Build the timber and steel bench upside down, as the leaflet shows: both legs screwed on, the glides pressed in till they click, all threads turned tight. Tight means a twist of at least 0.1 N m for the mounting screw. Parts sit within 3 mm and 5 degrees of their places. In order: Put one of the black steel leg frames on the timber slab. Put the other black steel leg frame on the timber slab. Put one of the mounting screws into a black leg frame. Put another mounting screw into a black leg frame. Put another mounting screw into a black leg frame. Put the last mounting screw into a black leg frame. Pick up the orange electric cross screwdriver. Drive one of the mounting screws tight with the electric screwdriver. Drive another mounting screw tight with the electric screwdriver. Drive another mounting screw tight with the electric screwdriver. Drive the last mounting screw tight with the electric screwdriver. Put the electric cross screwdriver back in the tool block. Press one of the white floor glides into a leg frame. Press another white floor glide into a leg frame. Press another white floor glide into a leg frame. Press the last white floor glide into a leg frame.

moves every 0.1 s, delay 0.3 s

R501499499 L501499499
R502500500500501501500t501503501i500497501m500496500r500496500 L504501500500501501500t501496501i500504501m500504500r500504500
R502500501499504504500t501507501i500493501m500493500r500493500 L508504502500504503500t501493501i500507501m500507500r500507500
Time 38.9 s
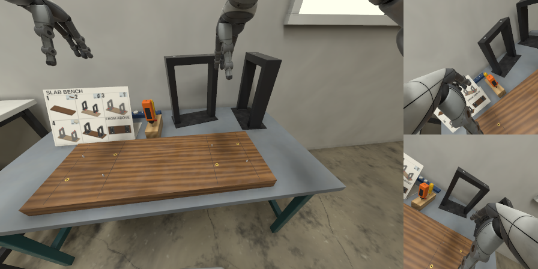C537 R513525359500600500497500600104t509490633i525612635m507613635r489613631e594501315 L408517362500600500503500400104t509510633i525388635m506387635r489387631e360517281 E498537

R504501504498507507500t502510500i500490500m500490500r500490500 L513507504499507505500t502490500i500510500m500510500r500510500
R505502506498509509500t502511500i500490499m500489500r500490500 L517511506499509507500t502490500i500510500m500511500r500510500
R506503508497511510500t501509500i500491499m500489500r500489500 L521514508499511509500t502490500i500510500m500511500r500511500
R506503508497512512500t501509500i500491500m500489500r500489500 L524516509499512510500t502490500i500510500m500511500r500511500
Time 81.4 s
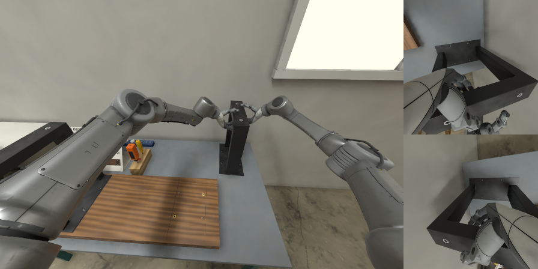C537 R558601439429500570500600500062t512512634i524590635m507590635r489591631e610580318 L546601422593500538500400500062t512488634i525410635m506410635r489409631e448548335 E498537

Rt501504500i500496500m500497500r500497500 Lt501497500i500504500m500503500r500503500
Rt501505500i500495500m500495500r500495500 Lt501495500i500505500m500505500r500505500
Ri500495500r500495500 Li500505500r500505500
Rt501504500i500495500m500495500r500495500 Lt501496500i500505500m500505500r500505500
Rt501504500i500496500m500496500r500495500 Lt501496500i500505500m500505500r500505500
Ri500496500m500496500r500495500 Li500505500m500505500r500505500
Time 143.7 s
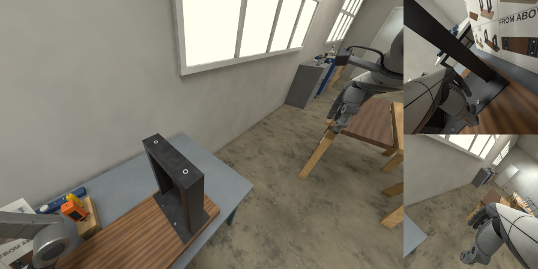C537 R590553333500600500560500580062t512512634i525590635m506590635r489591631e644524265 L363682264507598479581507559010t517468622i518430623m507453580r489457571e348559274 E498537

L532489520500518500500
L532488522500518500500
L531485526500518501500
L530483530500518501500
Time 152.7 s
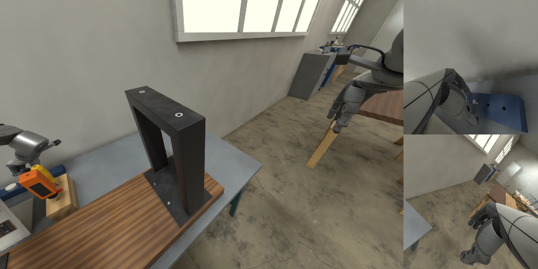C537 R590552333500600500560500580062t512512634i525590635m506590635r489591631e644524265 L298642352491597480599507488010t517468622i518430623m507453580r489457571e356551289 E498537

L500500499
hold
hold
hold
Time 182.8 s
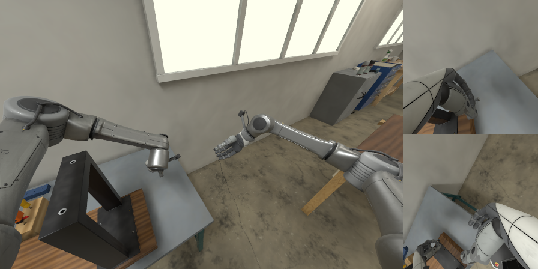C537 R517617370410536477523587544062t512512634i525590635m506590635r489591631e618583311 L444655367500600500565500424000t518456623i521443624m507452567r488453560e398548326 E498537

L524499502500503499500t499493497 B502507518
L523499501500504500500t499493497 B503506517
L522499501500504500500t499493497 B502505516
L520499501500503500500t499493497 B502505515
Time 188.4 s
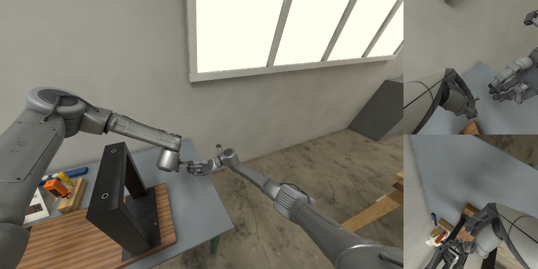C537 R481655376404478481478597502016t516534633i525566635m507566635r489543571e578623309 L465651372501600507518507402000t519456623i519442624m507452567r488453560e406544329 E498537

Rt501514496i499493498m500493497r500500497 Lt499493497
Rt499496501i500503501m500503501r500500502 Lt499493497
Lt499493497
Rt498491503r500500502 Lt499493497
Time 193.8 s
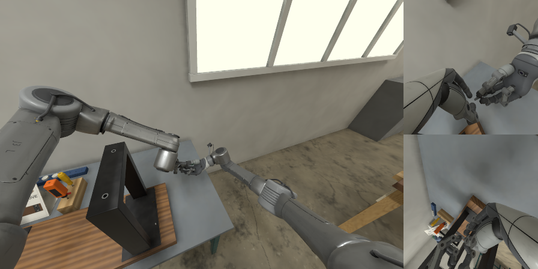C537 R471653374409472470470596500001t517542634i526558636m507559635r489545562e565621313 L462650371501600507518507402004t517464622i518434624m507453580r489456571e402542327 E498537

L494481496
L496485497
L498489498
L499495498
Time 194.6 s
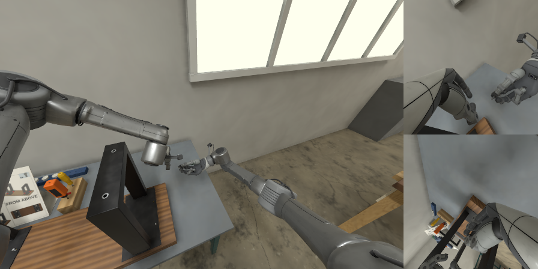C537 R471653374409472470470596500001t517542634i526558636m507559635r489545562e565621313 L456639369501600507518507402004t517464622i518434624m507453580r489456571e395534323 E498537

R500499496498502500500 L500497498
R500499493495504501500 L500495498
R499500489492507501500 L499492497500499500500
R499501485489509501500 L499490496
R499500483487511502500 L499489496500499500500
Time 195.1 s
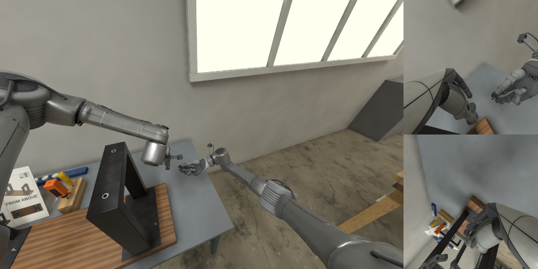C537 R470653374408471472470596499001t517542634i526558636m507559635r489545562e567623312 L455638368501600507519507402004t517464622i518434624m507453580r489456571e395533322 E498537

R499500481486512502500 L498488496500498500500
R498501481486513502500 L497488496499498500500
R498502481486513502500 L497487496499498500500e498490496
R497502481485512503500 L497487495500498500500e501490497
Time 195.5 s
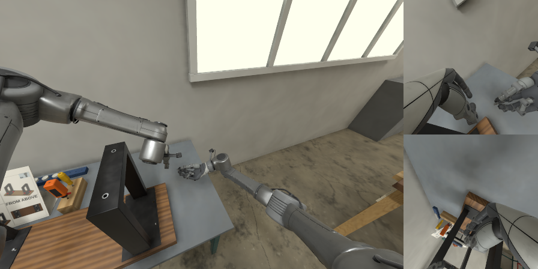C537 R469653369406466491468594487001t517542634i526558636m507559635r489545562e574630303 L455634368501600507520507402004t517464622i518434624m507453580r489456571e394530321 E498537

R497501482485512503500 L497487495
R497501483486512503500 L497487495500498500500
R497502483486512503500 L496487495
R497502483485512503500 L496487495499498500500
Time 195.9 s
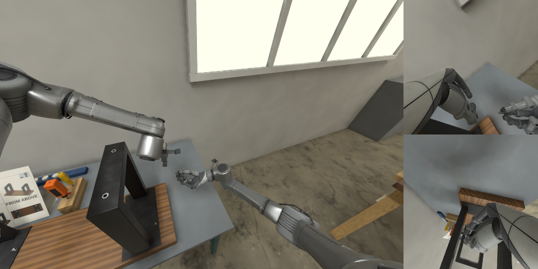C537 R468654362408464517461588474001t517542634i526558636m507559635r489545562e580637292 L453629366501600507523506403004t517464622i518434624m507453580r489456571e392525319 E498537

R497501484485512503500 L496487495
R497502484486511503500 L495486495500498500500
R496502484485511503500 L495486495500498500500
R496502486485512503500 L495486494
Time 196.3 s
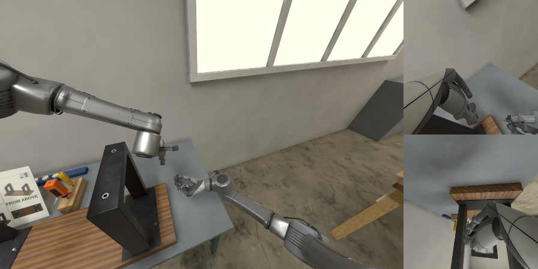C537 R467655357415467541452580463001t517542634i526558636m507559635r489545562e583641284 L451624364501600506526505404004t517464622i518434624m507453580r489456571e390522316 E498537

R496502486486512503500 L494486494500498501500
R496502486486511503500 L494485494
R496502487485511503500 L494485494499498500500
R496502488485511504500 L493485494
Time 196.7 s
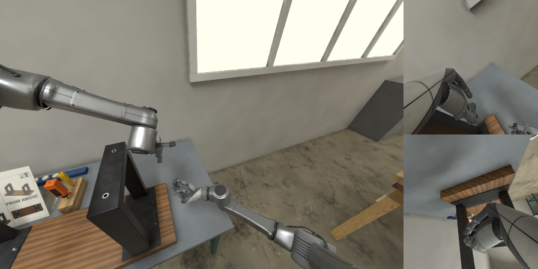C537 R466657352425475562442568456000t517542634i526558636m507559635r489545562e586642280 L449618363501600506528506404004t517464622i518434624m507453580r489456571e388518313 E498537

R495502488485511504500 L493485493499498500500
R495503489485511503500 L492484493500498500500
R496503490485511503500 L492484493500498500500
R497504491485511503500 L491484493
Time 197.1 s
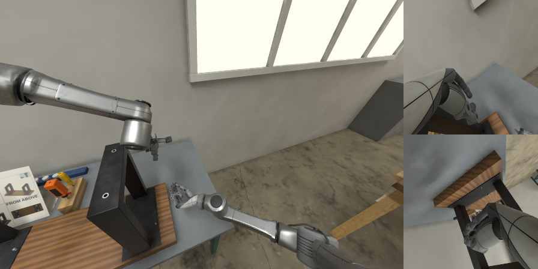C537 R464659347438487578430555454000t517542634i526558636m507559635r489545562e589637287 L446612360501600505530505405004t517464622i518434624m507453580r489456571e384515308 E498537

R496503491485511503500 L492483492499498500500
R495503491485511503500 L491483492
R495504492484511504500 L491482492500498500500e493490486
R495504493485511504500 L490482492500498500500
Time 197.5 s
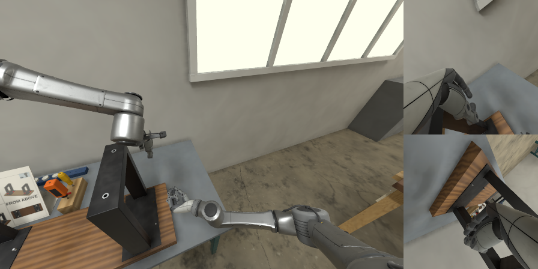C537 R463661344452503588420541455000t517542634i526558636m507559635r489545562e588630297 L442605358501600505533505406004t517464622i518434624m507453580r489456571e380511302 E498537

R494504493485511503500 L490482491
R495505495484511503500 L489482491499498501500
R494505496484511504500 L489481491
R495505497485511504500 L489480491500498500500
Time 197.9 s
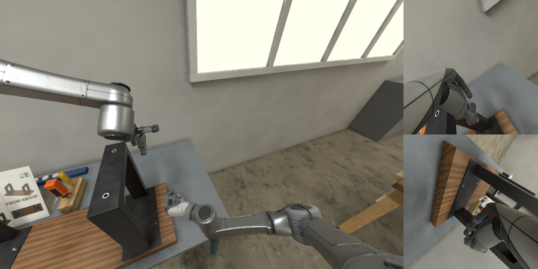C537 R461664341466522592412527461000t517542634i526558636m507559635r489545562e583632297 L438598355501600505536504407004t517464622i518434624m507453580r489456571e375508295 E498537

R494505497485511504500t500505499m500496498r500501500 L488480491500498500500
R494506498484511503500 L487480490499497500500
R494506499484510503500 L486479490
R494506501484510504500 L486478490500498500500
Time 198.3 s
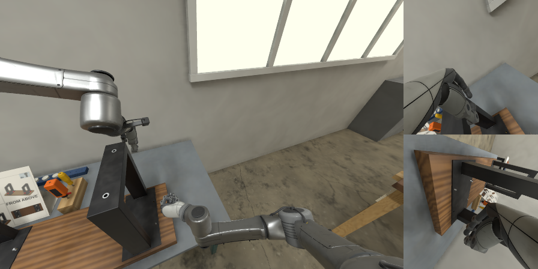C537 R459668340479541589405514471000t517542634i526558636m507559635r489545562e577635295 L433590351501600505538504408004t517464622i518434624m507453580r489456571e370506287 E498537

R494507501484510504500t500506498m500497499 L486477489500497500500
R493507502484510503500 L485477489499497501500
R492508503484510503500 L485476489499497501500
R491507504484510503500 L484475489499497500500e491500477
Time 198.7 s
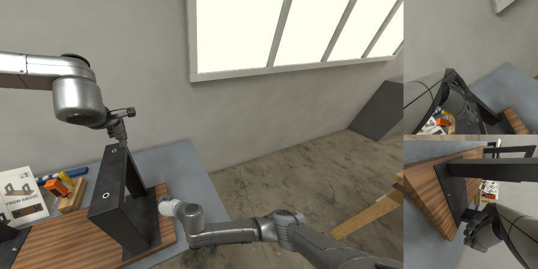C537 R457672340489561579401503485001t517541634i526558636m507558635r489546562e571637295 L426581347501600504541504409004t517464622i518434624m507453580r489456571e365505277 E498537

R491508505484510503500 L483474489499497500500
R490508506484509503500 L483473488499497500500
R490508507484509503500 L482472487499496500500
R489508508484509503500 L481471488500495501500
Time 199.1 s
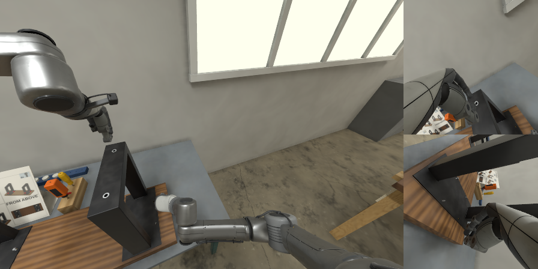C537 R453676341497578563400497499001t517542634i526558636m507559635r489546562e564638295 L419571343501600503545503411004t517464622i518434624m507453580r489456571e360506266 E498537

R486508509484509503500 L480469488500495501500
R484508509483509503500 L480467488499495500500
R482507509483509503500 L479465488499494500500
R479506510484509503500 L479463488498492501500
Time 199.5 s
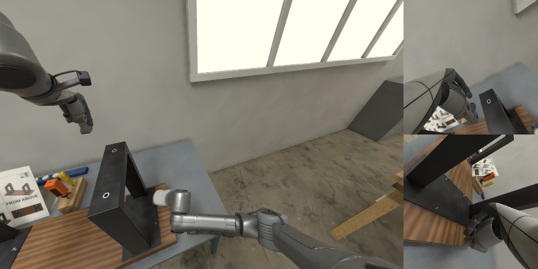C537 R449681344501591542401494514001t517541634i526558636m507559635r489546562e555637297 L410559338500600503551503414004t517464622i518434624m507453580r489456571e356509257 E498537

R477505510484509502500e467487510 L479462489498491501500
R476502508486508502500e468482515 L482463491499491501500
R477500506488507502500e472480516 L485466493499491501500
R482499504492505501500e478483513 L490474495499493501500
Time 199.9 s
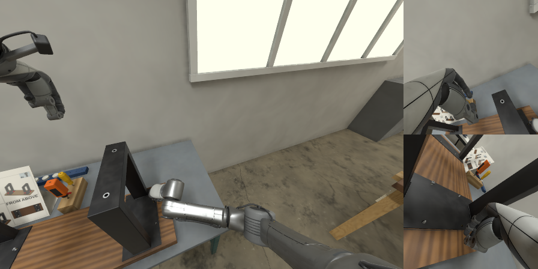C537 R440686347501598518404496529001t517541634i526558636m507559635r489546562e543633300 L401544334500600501559501419004t517464622i518434624m507453580r489456571e355510251 E498537

R488498502495504501500e484487509 L494482497499495501500
R494498501 L498490498
hold
R501498499500500500500
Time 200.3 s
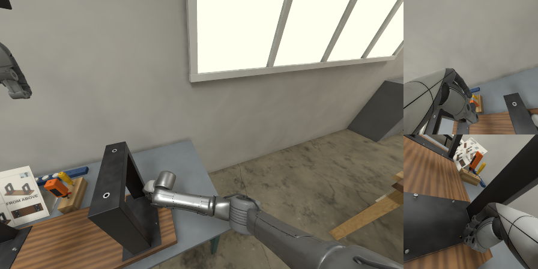C537 R431686349501600501407500538001t517541634i526558636m507559635r489546562e534626305 L394532331501600500568500426004t517464622i518434624m507453580r489456571e356508251 E498537

hold
hold
hold
R501499499
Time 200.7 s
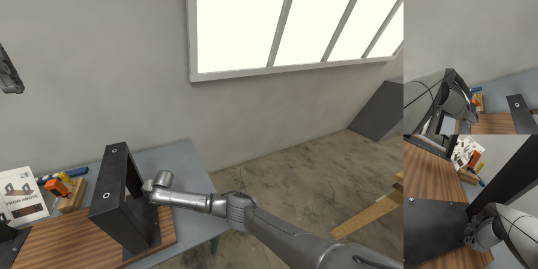C537 R430686350500600500408500539001t517541634i526558636m507559635r489546562e533626306 L394531331500600500569500427004t517464622i518434624m507453580r489456571e356507251 E498537

L502498498
R502499499 L503498498
hold
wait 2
R501500498
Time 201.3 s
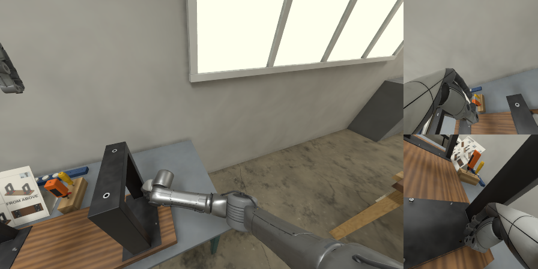C537 R430686350500600500408500539001t517541634i526558636m507559635r489546562e533626306 L394530331500600500569500427004t517464622i518434624m507453580r489456571e356507251 E498537

R501501497e501497505
R502502496e503495507
R502502496e503496505
R503503495500500501500e502497503
R503504494e503498503
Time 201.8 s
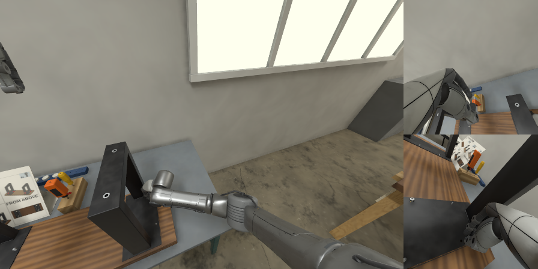C537 R430687349500600500408500539001t517541634i526558636m507559635r489546562e534625307 L394530331500600500569500427004t517464622i518434624m507453580r489456571e356507251 E498537

R503505494e502498503
R502505494e501498503
R502504495
R502505496
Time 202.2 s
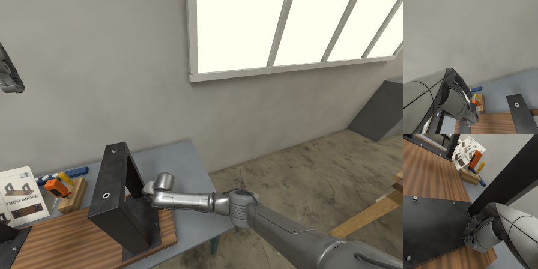C537 R431689347500600500408500539001t517541634i526558636m507559635r489546562e536625308 L394530331500600500569500427004t517464622i518434624m507453580r489456571e356507251 E498537

R502505497
R501503498
R501502499
hold
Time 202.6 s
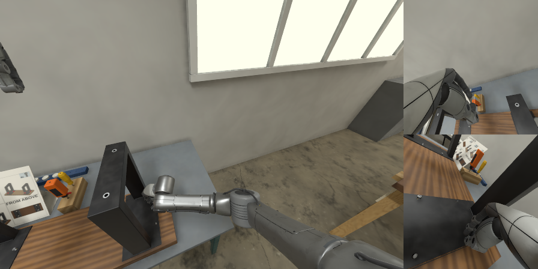C537 R431691345500600500408500539001t517541634i526558636m507559635r489546562e537625308 L394530331500600500569500427004t517464622i518434624m507453580r489456571e356507251 E498537

R501500499
hold
hold
Rt501505499i499497499m499498499
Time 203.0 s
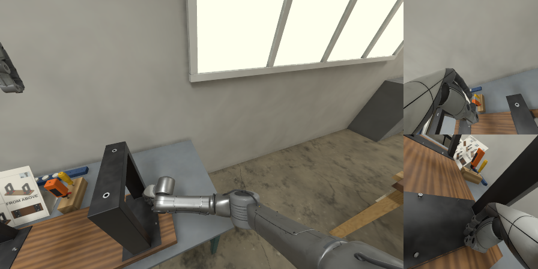C537 R431692345500600500408500539001t517541634i526558636m507559635r489546562e536625308 L394530331500600500569500427004t517464622i518434624m507453580r489456571e356507251 E498537

Rt500502500i500499500m500499500
Rt500499500i500501500m500501500
hold
Ri500501500m500501500
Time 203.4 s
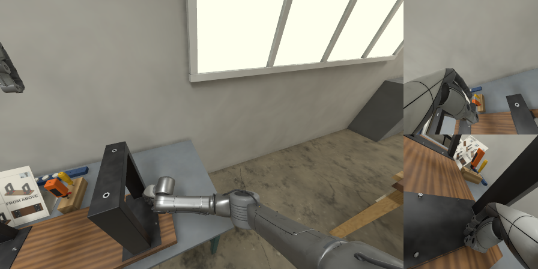C537 R431692345500600500408500539001t517541634i526558636m507558635r489546562e536625308 L394530331500600500569500427004t517464622i518434624m507453580r489456571e356507251 E498537

Rt500499500i500501500m500501500
Rt500497500i500503500m500504500
Rt499493499i499509499m500509499r500499503
Rt499491499i499510499m500510499r500498505
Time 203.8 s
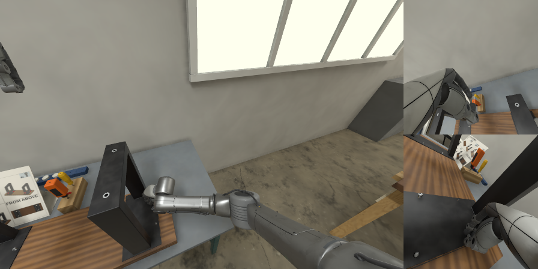C537 R431692345500600500408500539004t517540634i526560636m507560636r489546562e536625307 L394530331500600500569500427004t517464622i518434624m507453580r489456571e356507251 E498537

Rt499494500i500507500m500506500r500499506
Rt500498500r500499505
Rt500501501r500499504
hold
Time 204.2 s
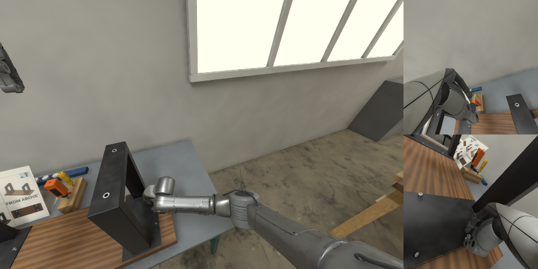C537 R431692345500600500408500539021t516532634i526569635m507569635r489545566e536625307 L394530331500600500569500427004t517464622i518434624m507453580r489456571e356507251 E498537

hold
Rr500500501
hold
hold
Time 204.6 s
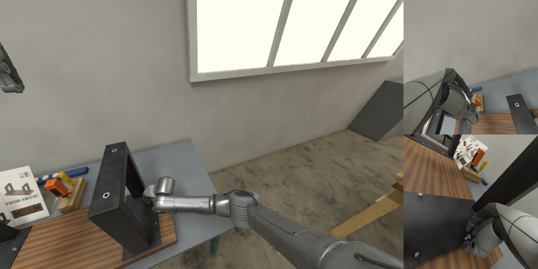C537 R431692345500600500408500539022t515532635i526570636m507570635r489544571e536625307 L394530331500600500569500427004t517464622i518434624m507453580r489456571e356507251 E498537

R501497499
R501494499
R501491499
R501489500
R501486499505500500500
R501484499509500500500
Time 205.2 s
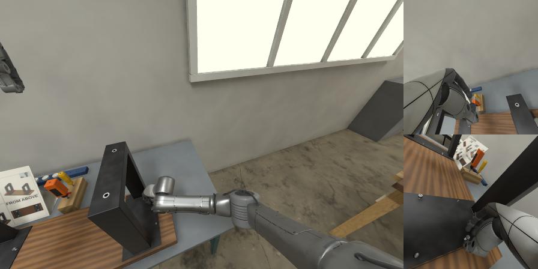C537 R431690345500600500408500539022t515532635i526570636m507570635r489544571e537625308 L394530331500600500569500427004t517464622i518434624m507453580r489456571e356507251 E498537

R501487498512500499500
R500492499512500499500
R500496499510500499500
R500497499507500499500
